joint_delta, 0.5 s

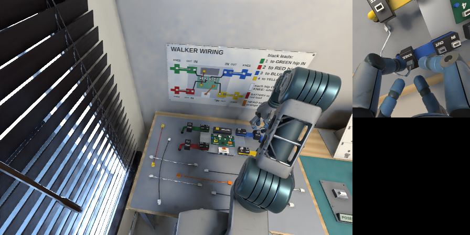R joints 7 11 32 96 0 51 -39, 622 -149 136, 0 0 -100, 93 37 0, 25, tips 0 -25 157, 30 0 157, 0 20 157, -30 0 157. Torso joints 577. Base. Camera 17 178 805, 65 13 -75, 19 -98 0

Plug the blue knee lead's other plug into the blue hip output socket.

R549433494506498500157500t500500500i500500500m500500500r500500500 B500500500
